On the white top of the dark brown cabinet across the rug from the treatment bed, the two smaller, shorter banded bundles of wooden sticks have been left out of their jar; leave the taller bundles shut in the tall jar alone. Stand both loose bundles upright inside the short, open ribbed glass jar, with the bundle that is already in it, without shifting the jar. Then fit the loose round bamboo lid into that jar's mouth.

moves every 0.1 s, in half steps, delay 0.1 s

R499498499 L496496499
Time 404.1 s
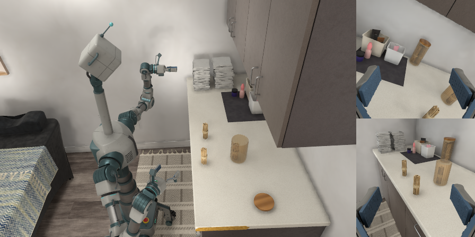C540 R473746452549507587587491452096e412814394 L483722646600508498502460408096e419795660

hold
R496498499 L497492500
R496498499e496500504 L499488499e503492497
Re494500508 L497484497e504488496
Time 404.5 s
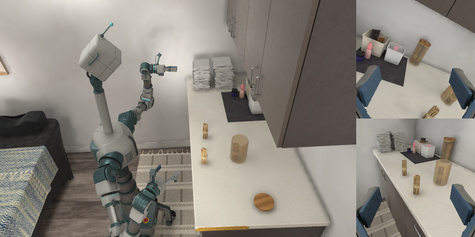C540 R473746452549507587587491452096e412814394 L483721646600508498502460408096e419795660

Re493500510 L496480499e503486497
Re491498511 L496476499e501482499
R499500499e487496513 L496472499e501476499
Re486496514 L496470499e501474499
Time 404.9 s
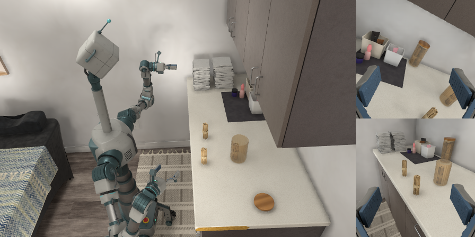C540 R473746452549507587587491452096e410814396 L483717646600508498502460408096e419791659

R496500499e486496517 L497466497e501472499
Re483494517 L499462499e500468500
Re481492518 L499460499e499466499
Re480490519 L496460499e500464497
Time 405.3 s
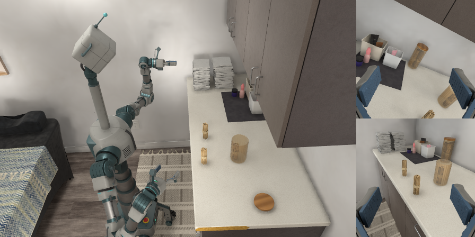C540 R473747452549507587587491452096e407813399 L483710646600508498502460408096e420784659

Re478488521 L496458499e500462497
Re478486521 L497454497e501460499
Re480486522 L499452499e500458500
Re477484522 L499452499e500456500
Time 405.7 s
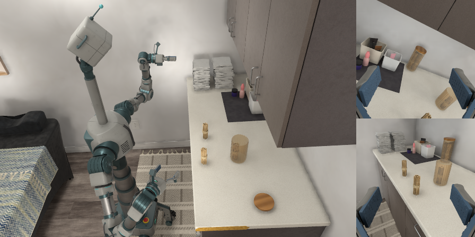C540 R473747452549507587587491452096e402810404 L483701646600508498502460408096e420776659

R496498499e477482522 L497452497e500456500
Re477482522 L497452497e500456500
Re478482521 L496452499e500458500
Re478480521 L496452499e500458500
